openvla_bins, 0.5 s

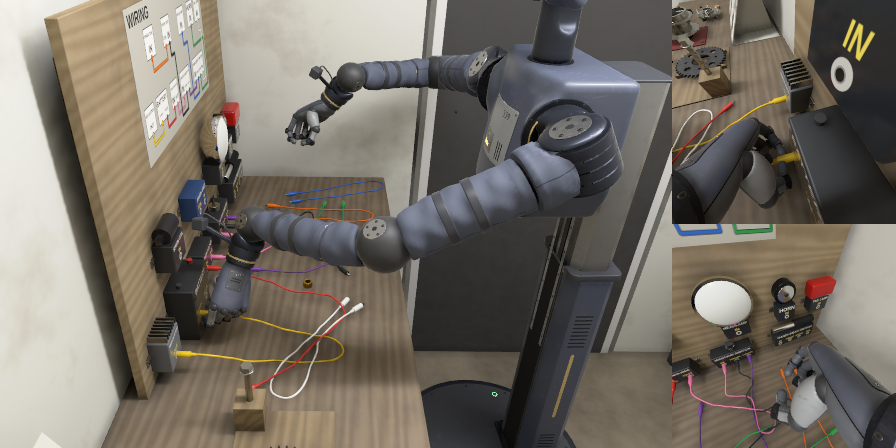R -99 -202 1414, -26 96 2, -72 -21 67, 10, tips 18 29 107, 18 65 108, 6 43 75, -10 40 66, -21 39 60. L -266 192 1126, -48 62 62, -4 -72 69, 0, tips 14 -36 105, 19 -57 108, 7 -45 63, -10 -43 56, -22 -41 51. Base. Camera 781, 1 -86 -51

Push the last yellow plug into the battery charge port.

128 128 128 128 128 128 29 128 128 128 128 128 128 128 128 128 128 128 128 128 128 128 138 130 129 128 128 128 0 128 128 128 128 128 128 128 128 128 128 128 128 128 128 128 128 128 128
